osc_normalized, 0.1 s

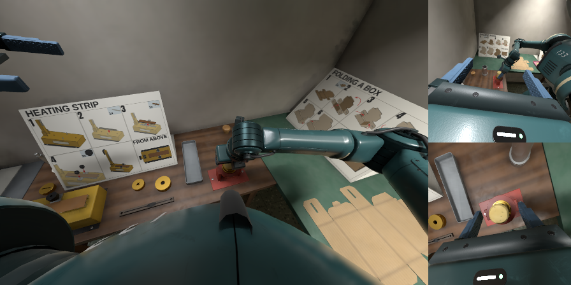R 400 -18 112, 38 10 -92, 26 -97 0, 78. L 326 321 439, 30 -94 -16, -95 -29 -10, 110. Base. Head 6 48. Camera 108 8 524, 67 7 -74, 10 -99 0

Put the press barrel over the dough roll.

[-0.007, -0.001, 0.037, 0.000, 0.000, 0.000, -0.42, 0.000, 0.000, 0.000, 0.000, 0.000, 0.000, -1.00, 0.000, 0.000, 0.000, 0.000, 0.000]
